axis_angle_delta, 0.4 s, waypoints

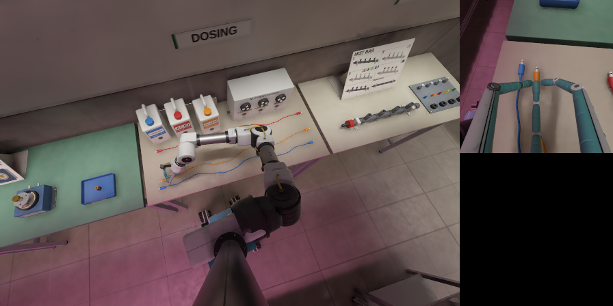R 405 199 27, 2 56 -83, 85 -44 -28, 18, tips 0 -15 200, 16 9 200, 11 -7 186. Base. Camera 35 -27 1079, 33 -14 -93, -39 -92 0

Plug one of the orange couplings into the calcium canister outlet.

position: 0.0 0.3 -2.4; rotation: 0.91 0.41 -0.09 0.1; gripper: 1.8; thumb: 0.0 -0.1 0.0; index: 0.0 0.0 0.0; middle: 0.0 0.0 0.0
base: 0.0 0.0 0.0
